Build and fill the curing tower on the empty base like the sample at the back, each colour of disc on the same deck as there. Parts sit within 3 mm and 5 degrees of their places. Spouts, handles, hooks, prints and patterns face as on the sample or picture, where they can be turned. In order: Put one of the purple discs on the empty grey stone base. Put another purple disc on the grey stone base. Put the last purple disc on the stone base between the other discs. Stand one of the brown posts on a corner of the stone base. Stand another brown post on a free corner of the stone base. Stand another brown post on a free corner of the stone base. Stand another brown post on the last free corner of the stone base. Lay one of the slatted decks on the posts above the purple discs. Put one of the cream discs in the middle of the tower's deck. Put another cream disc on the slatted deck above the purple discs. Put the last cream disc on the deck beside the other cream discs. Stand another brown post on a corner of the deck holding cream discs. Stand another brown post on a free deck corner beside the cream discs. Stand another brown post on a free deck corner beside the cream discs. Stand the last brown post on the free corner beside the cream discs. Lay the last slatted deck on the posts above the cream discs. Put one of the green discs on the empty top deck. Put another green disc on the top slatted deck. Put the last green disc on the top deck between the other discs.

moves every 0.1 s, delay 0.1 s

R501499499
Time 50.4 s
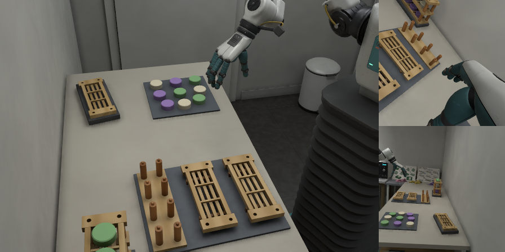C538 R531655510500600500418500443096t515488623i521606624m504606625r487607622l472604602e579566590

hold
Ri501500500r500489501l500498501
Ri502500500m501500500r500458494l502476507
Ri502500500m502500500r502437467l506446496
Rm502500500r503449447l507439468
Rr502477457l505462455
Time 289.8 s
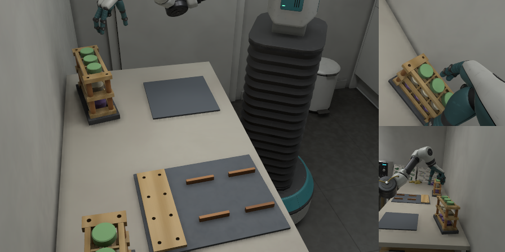C538 R429646588498600500426499432092t515493624i524600626m506601625r490540566l479539560e485648656

R500498500
hold
hold
R502498500
hold
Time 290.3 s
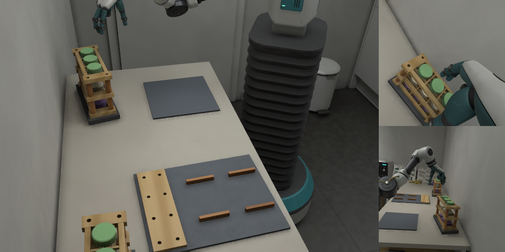C538 R429646588498600500426499432092t515493624i524600626m506601625r490540566l479539560e485648655

hold
hold
hold
hold
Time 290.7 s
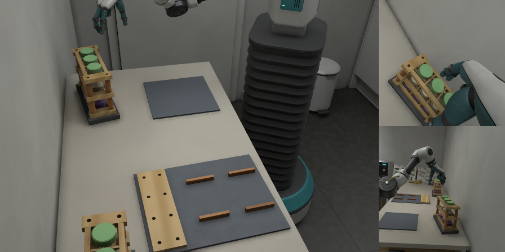C538 R429646588498600500426499432092t515493624i524600626m506601625r490540566l479539560e485648655

hold
hold
hold
hold
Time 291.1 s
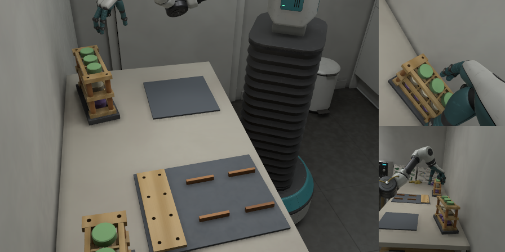C538 R429646588498600500426499432092t515493624i524600626m506601625r490540566l479539560e485648655

done
